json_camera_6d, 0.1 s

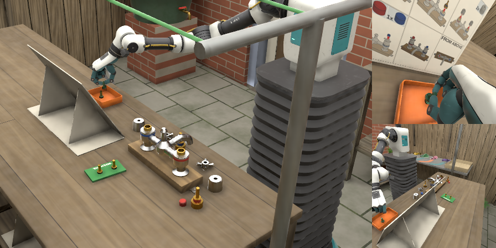R -338 -160 1971, -2 86 51, -97 10 -20, 0, tips 17 36 106, 19 55 108, 7 45 62, -10 43 56, -22 42 51. Base. Camera 949, 2 -86 -51
{"arm": {"position": [-0.338, -0.160, 1.971], "rotation": [0.225, 0.500, -0.836, -0.974, 0.098, -0.204], "gripper": 0.000, "thumb": [0.017, 0.036, 0.106], "index": [0.019, 0.055, 0.108], "middle": [0.007, 0.045, 0.062], "ring": [-0.010, 0.043, 0.056], "little": [-0.022, 0.042, 0.051]}, "base": [0.000, 0.000, 0.000]}

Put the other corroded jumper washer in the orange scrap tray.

{"arm": {"position": [-0.336, -0.153, 1.973], "rotation": [0.225, 0.501, -0.836, -0.974, 0.098, -0.204], "gripper": 0.000, "thumb": [0.018, 0.040, 0.104], "index": [0.019, 0.051, 0.105], "middle": [0.007, 0.045, 0.062], "ring": [-0.011, 0.042, 0.056], "little": [-0.022, 0.042, 0.051]}, "base": [0.000, 0.000, 0.000]}
